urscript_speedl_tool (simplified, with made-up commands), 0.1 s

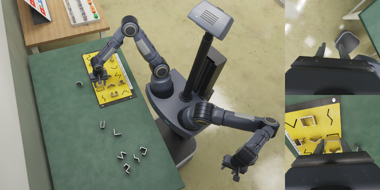R -209 1374 961, 0 100 0, -95 0 -31, 52. L 521 1259 368, 0 100 0, -91 0 41, 45. Base. Camera 1457, 5 84 54, 100 -6 0

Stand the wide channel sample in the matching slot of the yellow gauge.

right: speedl(in_tool([-0.027, 0.002, 0.080, 0.01, 0.00, -0.15]), a=5)
right: rq_move(157)
left: speedl(in_tool([0.000, 0.000, 0.000, 0.00, 0.00, 0.00]), a=5)
left: rq_move(150)
set_base([0.000, 0.000, 0.00])
